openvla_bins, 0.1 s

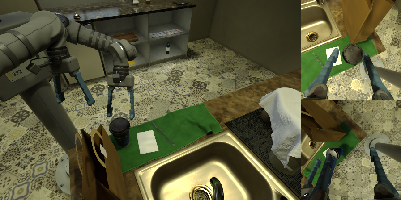R -286 2 592, 8 87 49, -96 -6 26, 124. L -123 60 647, -5 98 19, -99 -8 15, 81. Camera 684, -2 -73 -69

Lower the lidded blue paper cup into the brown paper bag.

132 127 129 130 138 135 254 141 123 117 128 117 134 141
